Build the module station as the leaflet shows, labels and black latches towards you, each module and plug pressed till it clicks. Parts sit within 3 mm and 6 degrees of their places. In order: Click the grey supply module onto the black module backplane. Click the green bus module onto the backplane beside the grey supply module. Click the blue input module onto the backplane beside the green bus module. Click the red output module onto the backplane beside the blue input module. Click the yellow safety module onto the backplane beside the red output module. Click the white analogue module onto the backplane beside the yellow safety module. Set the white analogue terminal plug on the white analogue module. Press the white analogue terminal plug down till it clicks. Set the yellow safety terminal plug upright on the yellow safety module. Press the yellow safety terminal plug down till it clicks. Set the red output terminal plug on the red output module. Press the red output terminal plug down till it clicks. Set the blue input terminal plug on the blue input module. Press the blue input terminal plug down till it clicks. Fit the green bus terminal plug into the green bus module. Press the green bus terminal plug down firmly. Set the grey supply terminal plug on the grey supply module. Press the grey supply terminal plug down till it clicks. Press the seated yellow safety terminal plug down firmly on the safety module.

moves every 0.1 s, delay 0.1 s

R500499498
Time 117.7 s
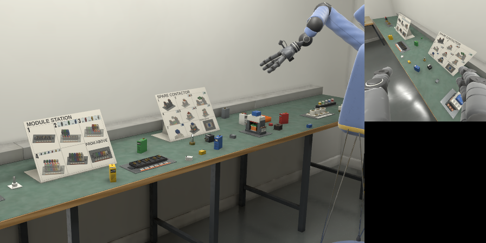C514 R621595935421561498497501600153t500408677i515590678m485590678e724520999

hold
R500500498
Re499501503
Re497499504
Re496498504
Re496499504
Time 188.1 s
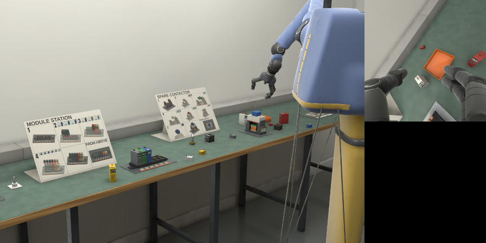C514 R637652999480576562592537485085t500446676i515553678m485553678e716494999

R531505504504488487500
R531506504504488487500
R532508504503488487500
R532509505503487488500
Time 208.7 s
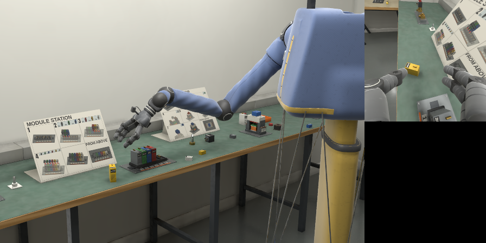C514 R430667806434569471456496589085t500445676i515553678m485553678e560652910

hold
hold
hold
hold
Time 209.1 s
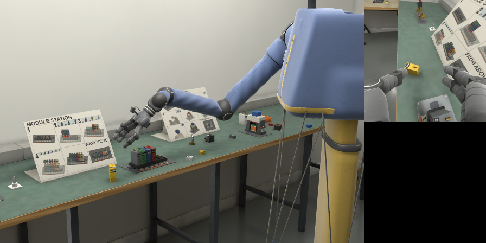C514 R429667806434570471456496589085t500445676i515553678m485553678e560651909

R497498489499503501500
R491500477497507501500
R488505467496509501500e488493483
R487510463496510502500e484489483
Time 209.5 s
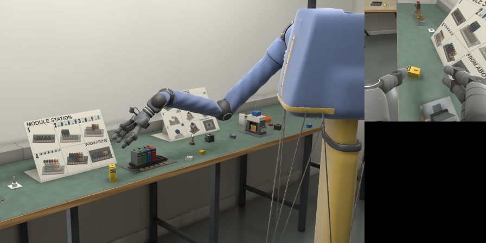C514 R427668800432568473462498592085t500445676i515553678m485553678e557650904

R488517465497511503500e483488485
R491522471498509504500e485488486
R495521482500506503500e490491492
R499519491500503502500e495495496
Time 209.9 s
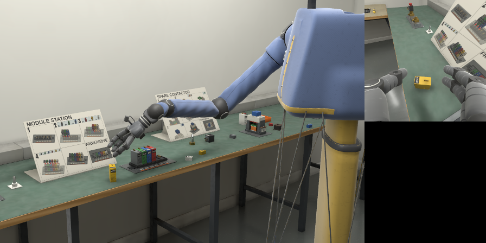C514 R421676787427565481475500597085t500445676i515553678m485553678e551646898

R501511496
hold
hold
hold
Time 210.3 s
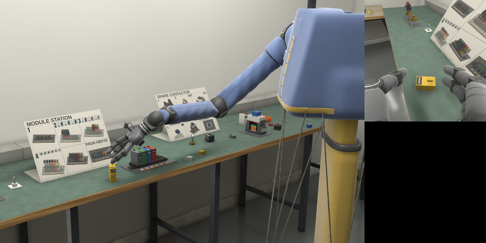C514 R421680786426564482477500597085t500445676i515553678m485553678e551645898

hold
R501499498
R501499498
R501499498
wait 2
R501506502
R500515504
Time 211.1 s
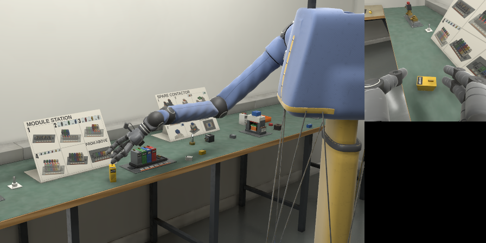C514 R421682786426564482477500597085t500445676i515553678m485553678e551646898

R500521503
R500522501t500505500i500495500m500495500e500501500
R501522499e499500500
R501520500t500505500i500495500m500495500
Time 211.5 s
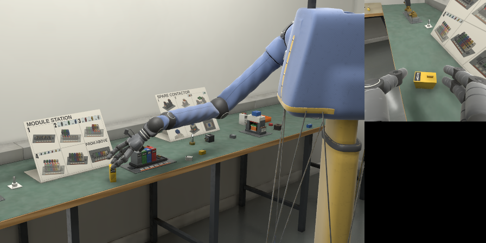C514 R420690787426564482477500597081t500447676i515551678m485551678e552646899

R501515499t500505500i500495500m500495500
R501510499t500505500i500495500m500495500
R501504499t500505500i500495500m500495500
Rt500505500i500495500m500495500
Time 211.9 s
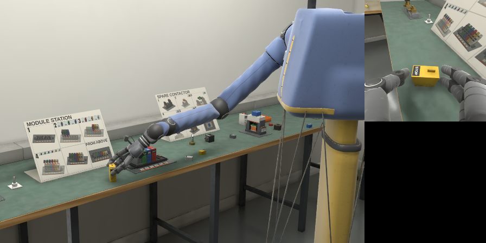C514 R420697787426564482477500597070t500453676i515545678m485545678e553647898

Rt500505500i500495500m500495500
Rt500505500i500495500m500495500
R501499499t500505500i500496500m500496500
Rt500505500i500496500m500495500
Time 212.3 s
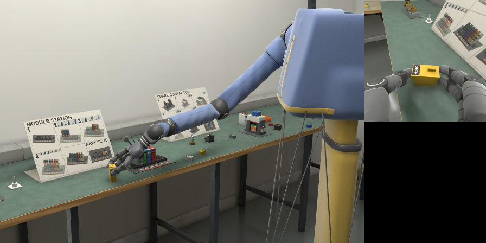C514 R420697787426564482477500597057t500460677i515539678m485539678e553647898

R501497499t500501500i500496500
R501490499t500507499i500495500m500495500
R501481499t500525493i500482496m500482496
R501470499t500541484i500470491m500470491e495495502
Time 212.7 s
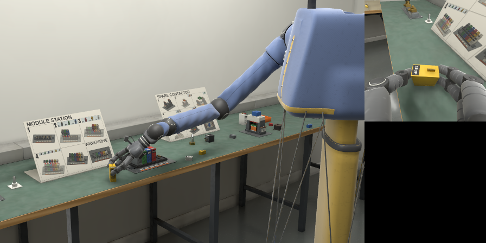C514 R421695787426564482477500597054t500461677i515538678m485538678e553647898

R501463500t500545480i500465488m500465488e494493502
R501462500t500545479i500463487m500463487
R501469499t500544480
R500481499
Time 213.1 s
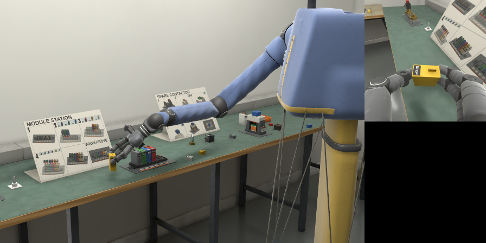C514 R421680787426564482477500597051t500464676i515537678m485538678e551646899

hold
R501499499
hold
hold
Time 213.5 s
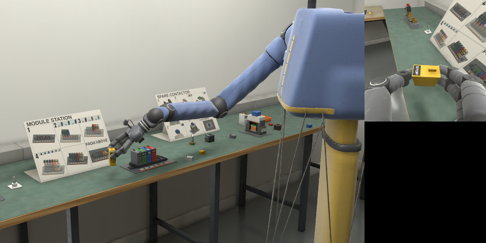C514 R421677787426564482477500597051t500464676i515537678m485538678e551646899

hold
hold
R501498500
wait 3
R503487509502498499500e500500505
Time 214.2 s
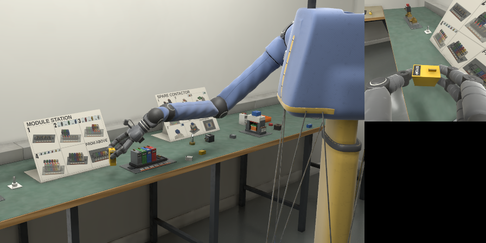C514 R421677787426564482477500597051t500464676i515537678m485538678e551646899

R505476522504495498500e504502510
R508474537506493497500e510507513
R512479546508491496500e514511513
R515484549509491496500e516513512
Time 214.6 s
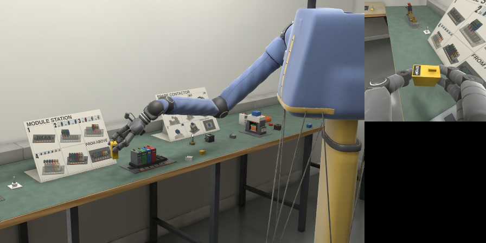C514 R424668802430569480467493594051t500464676i515537678m485538678e556649905

R518488550509491497500e517512510
R523491548509492497500e519513509
R527493547508492497500e519514507
R530495545506492498500e521515509
